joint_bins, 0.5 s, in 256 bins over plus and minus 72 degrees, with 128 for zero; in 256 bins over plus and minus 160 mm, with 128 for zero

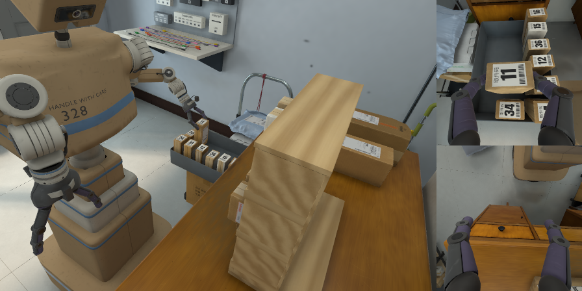R joints 125 42 -106 120 -84 22 76, 349 -279 406, 0 0 -100, 0 100 0, 126, tips 0 -74 146, 0 74 147. L joints -47 18 66 106 -62 -3 123, 162 568 196, 69 3 -72, 3 -100 -1, 69, tips 0 44 146, 0 -42 146. Torso joints 360. Base. Camera 787 -456 915, -36 73 -58, 86 50 8

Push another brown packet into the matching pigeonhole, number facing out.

128 128 128 128 128 128 128 255 128 128 128 128 128 128 122 134 149 154 119 136 151 109 128 128 128 128 128 128 127 128 128 128
